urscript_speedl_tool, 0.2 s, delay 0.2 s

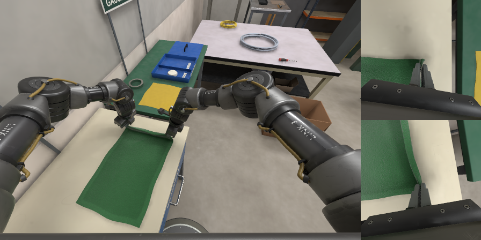R -58 652 446, -29 95 9, 27 -1 96, 3. L -303 653 514, -27 94 22, 50 -6 87, 5. Base. Head 0 50. Camera 1549, 0 77 64, 100 0 0

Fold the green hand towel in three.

speedl(in_tool([0.009, -0.238, -0.009, -0.12, -0.05, -0.01]), a=5) # right
rq_move(253) # right
speedl(in_tool([-0.016, -0.237, -0.035, -0.09, -0.12, -0.68]), a=5) # left
rq_move(240) # left
set_base([0.000, 0.000, 0.00])
set_head([0.00, 0.00])
